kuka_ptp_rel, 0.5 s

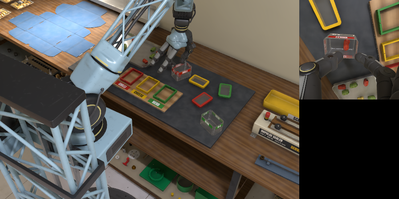R joints 24 46 31 102 -33 42 -127, 723 -13 108, -2 1 -100, -88 48 3, 26, tips 0 -26 176, 30 119 162, 0 23 178, -30 123 158. Torso joints 488. Base. Camera -445 -563 1119, 61 37 -70, 52 -86 0

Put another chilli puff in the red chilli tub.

PTP_REL {A1 -8.85, A2 -0.85, A3 -0.69, A4 -0.98, A5 0.83, A6 0.21, A7 10.08}
GRIP(27.7)
SET_index({index_x 0.0, index_y 1.2, index_z -0.8})
SET_middle({middle_x 0.0, middle_y 1.1, middle_z 0.1})
SET_ring({ring_x 0.0, ring_y 1.0, ring_z -0.5})
